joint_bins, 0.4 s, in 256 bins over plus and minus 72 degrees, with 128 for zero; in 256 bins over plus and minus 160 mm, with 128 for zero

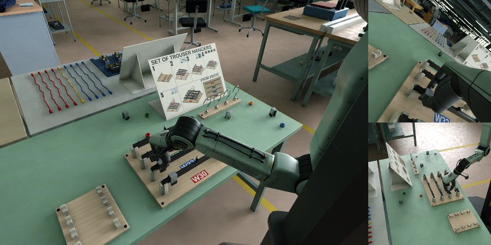R joints -77 -9 114 -23 -76 39, 232 397 79, 0 0 -100, 78 62 0, 8, tips 20 35 148, 21 71 151, 8 54 76, -14 52 67. Torso joints 769. Base. Camera -300 274 709, 77 6 -63, 10 -99 2

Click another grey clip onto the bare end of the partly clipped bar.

128 129 133 129 122 125 37 128 121 128 127 137 127 128 128 130 128 127 130 128 128 128 128
